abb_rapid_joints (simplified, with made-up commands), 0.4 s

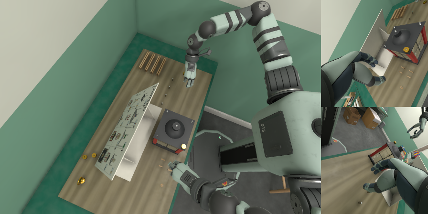R joints 140 72 33 108 54 -41 -138, 385 -313 162, -1 0 -100, 3 100 0, 40, tips 12 13 105, 20 66 106, 5 66 106, -8 34 56. L joints 162 29 22 124 14 -13 -42, 455 139 290, 1 0 -100, -78 63 0, 39, tips 13 -14 104, 20 -66 105, 6 -66 105, -8 -34 55. Torso joints 727. Base. Camera 572 147 880, -6 -38 -92, -100 -5 8
T_ROB_R: MoveAbsJ [140.0,72.1,33.1,107.8,53.9,-40.9,-137.6], v10, fine, tool0;
T_ROB_R: g_MoveTo 40.3;
T_ROB_R: Set_thumb [12.5,12.7,105.0];
T_ROB_R: Set_index [19.9,65.7,105.5];
T_ROB_R: Set_middle [4.8,65.6,105.5];
T_ROB_R: Set_ring [-8.1,33.5,55.6];
T_ROB_L: MoveAbsJ [162.3,29.4,21.6,124.3,13.5,-13.1,-42.0], v10, fine, tool0;
T_ROB_L: g_MoveTo 39.2;
T_ROB_L: Set_thumb [12.7,-13.8,104.3];
T_ROB_L: Set_index [20.1,-65.6,105.3];
T_ROB_L: Set_middle [5.6,-65.6,105.4];
T_ROB_L: Set_ring [-8.4,-33.7,55.4];
Set_torso [727.2];
Set_base [0.0,0.0,0.0];

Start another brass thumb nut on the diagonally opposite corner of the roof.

T_ROB_R: MoveAbsJ [131.2,59.0,13.9,85.5,47.1,-59.3,-172.4], v300, fine, tool0;
T_ROB_R: g_MoveTo 40.6;
T_ROB_R: Set_thumb [12.6,12.2,105.0];
T_ROB_R: Set_index [19.9,66.1,105.5];
T_ROB_R: Set_middle [4.8,65.1,105.4];
T_ROB_R: Set_ring [-8.2,33.5,55.7];
T_ROB_L: MoveAbsJ [162.1,29.4,21.5,124.4,13.5,-12.8,-42.0], v10, fine, tool0;
T_ROB_L: g_MoveTo 39.4;
T_ROB_L: Set_thumb [12.5,-14.0,104.2];
T_ROB_L: Set_index [20.6,-65.6,104.8];
T_ROB_L: Set_middle [5.7,-65.7,105.4];
T_ROB_L: Set_ring [-8.4,-34.0,55.2];
Set_torso [728.9];
Set_base [-0.1,0.0,0.0];
